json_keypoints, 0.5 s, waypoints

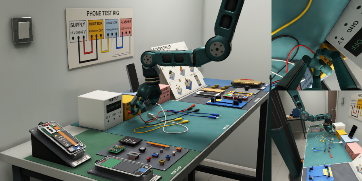R 467 99 38, 56 2 -83, 83 4 56, 16, tips 0 29 105, 6 4 150, -10 6 152. Base. Camera -381 1265 454, 57 -79 -22, -81 -59 -1
{"arm": {"points": [400.2, 96.6, 137.4, 452.3, 98.5, 27.9, 482.0, 99.8, 47.8], "thumb": [0.0, 29.5, 105.1], "index": [6.1, 3.5, 150.1], "middle": [-10.4, 6.0, 152.3]}, "base": [0.0, 0.0, 0.000]}

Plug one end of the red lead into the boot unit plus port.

{"arm": {"points": [408.6, 97.3, 136.4, 461.6, 99.7, 27.1, 493.0, 101.1, 49.0], "thumb": [0.0, 29.5, 106.0], "index": [-13.3, -7.9, 134.6], "middle": [5.8, -3.5, 143.6]}, "base": [0.1, 0.0, 0.000]}
